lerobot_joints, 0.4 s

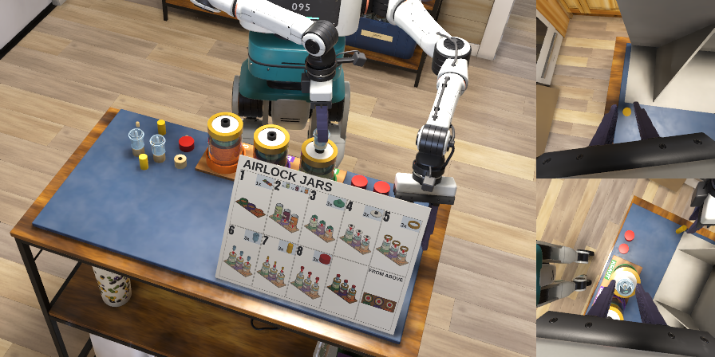R joints 121 -1 -109 64 -51 82 151, 490 62 226, 1 12 -99, 100 -4 0, 46. L joints 93 27 -96 47 89 -70 18, 712 283 91, 34 -1 -94, -4 -100 0, 37. Torso joints 378. Base. Camera 1689 -67 1318, -69 0 -73, -4 100 4
{"right_j1.pos": 121.0, "right_j2.pos": -1.0, "right_j3.pos": -109.0, "right_j4.pos": 63.9, "right_j5.pos": -50.7, "right_j6.pos": 82.1, "right_j7.pos": 150.9, "right_grip.pos": 36, "left_j1.pos": 93.1, "left_j2.pos": 27.3, "left_j3.pos": -95.8, "left_j4.pos": 46.6, "left_j5.pos": 89.0, "left_j6.pos": -69.5, "left_j7.pos": 17.7, "left_grip.pos": 29, "t1.pos": 378.1, "forward.pos": 0.0, "left.pos": 0.0, "turn_left.pos": 0.0}

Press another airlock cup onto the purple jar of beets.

{"right_j1.pos": 122.4, "right_j2.pos": -0.6, "right_j3.pos": -108.2, "right_j4.pos": 62.9, "right_j5.pos": -50.0, "right_j6.pos": 84.1, "right_j7.pos": 150.3, "right_grip.pos": 36, "left_j1.pos": 93.1, "left_j2.pos": 27.3, "left_j3.pos": -95.8, "left_j4.pos": 46.7, "left_j5.pos": 89.0, "left_j6.pos": -69.6, "left_j7.pos": 17.8, "left_grip.pos": 29, "t1.pos": 378.2, "forward.pos": 0.0, "left.pos": 0.0, "turn_left.pos": 0.0}
